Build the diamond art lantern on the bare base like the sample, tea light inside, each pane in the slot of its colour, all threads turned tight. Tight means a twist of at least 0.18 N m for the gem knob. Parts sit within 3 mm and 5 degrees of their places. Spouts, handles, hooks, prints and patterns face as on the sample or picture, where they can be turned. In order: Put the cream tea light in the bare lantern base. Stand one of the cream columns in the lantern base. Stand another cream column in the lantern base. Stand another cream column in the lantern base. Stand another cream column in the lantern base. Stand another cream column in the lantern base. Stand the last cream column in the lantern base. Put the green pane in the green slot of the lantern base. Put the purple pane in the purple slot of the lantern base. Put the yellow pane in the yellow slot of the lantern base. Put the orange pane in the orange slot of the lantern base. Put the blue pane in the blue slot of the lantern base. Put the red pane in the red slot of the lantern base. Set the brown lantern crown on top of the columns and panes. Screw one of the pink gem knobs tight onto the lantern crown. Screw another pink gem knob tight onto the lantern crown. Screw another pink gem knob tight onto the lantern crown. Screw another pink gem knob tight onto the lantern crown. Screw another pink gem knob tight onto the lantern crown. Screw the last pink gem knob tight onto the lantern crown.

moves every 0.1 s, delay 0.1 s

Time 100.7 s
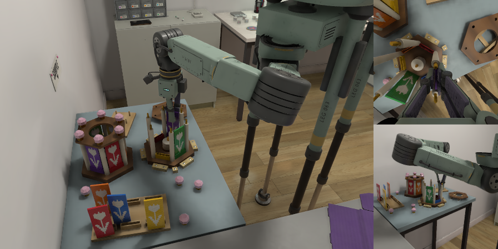C536 R486627440500600501527499596009e542567369

hold
hold
R500494500
R500486500
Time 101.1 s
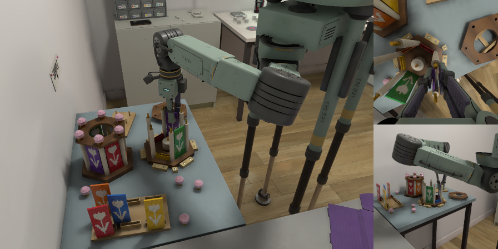C536 R486627440500600501527499596013e542567369

R500472500
R500461499
R499459489500499500500
R497465474499497499505
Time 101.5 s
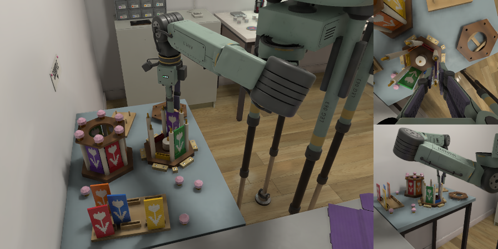C536 R486614439500600501527499596013e543563370

R495475457499495499500
R495484443500493500500
R495492437500491500500
R494497434499490500500
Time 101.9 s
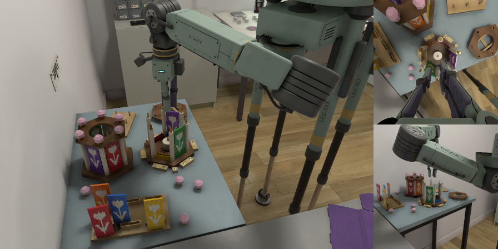C536 R484605420500600501519499598018e553562368

R493500435499490500500e522511494
R494501434499490500500e518511495
R494503433499490500500e519497500
R494503434499490500500e516492502
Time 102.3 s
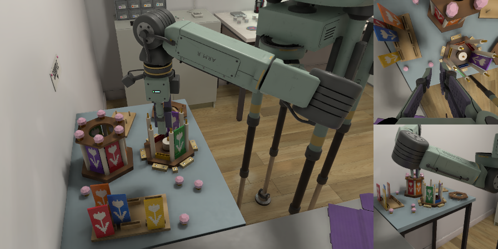C536 R482605393501600501505499600018e563567365

R494504437499490500500e509496501
R494507440499491500500
R494510447498493500500
R495512455498494501500
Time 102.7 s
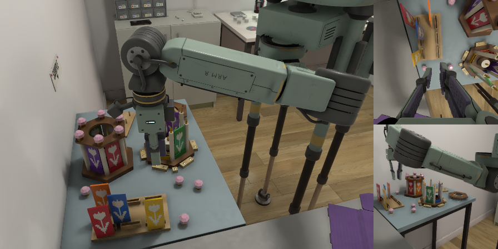C536 R480607368501600501492499600018e567566365

R496514465498496501500
R497517474499497500500
R497518484499498500500
R498517491
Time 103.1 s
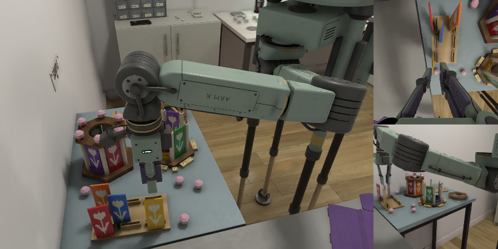C536 R479613354501600500486500599018e566569364

R500511497
R500506499
hold
hold
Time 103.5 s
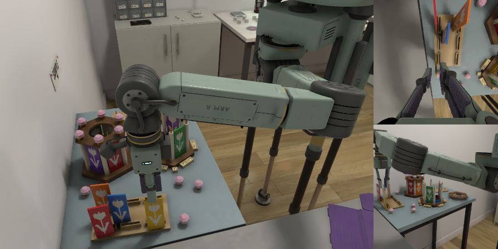C536 R479617353500600499485501599018e567571363

hold
R500505500500499500500
R501512500501498500500
R501520500
R500523500
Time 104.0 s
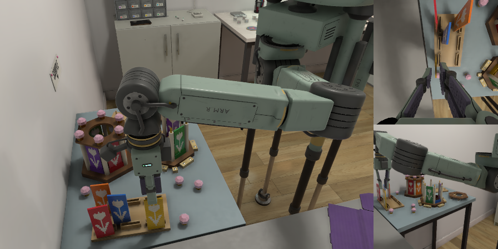C536 R479619353500600500484500599018e567572363

R500521501
R500515500
R500509500
R500506500500500501482
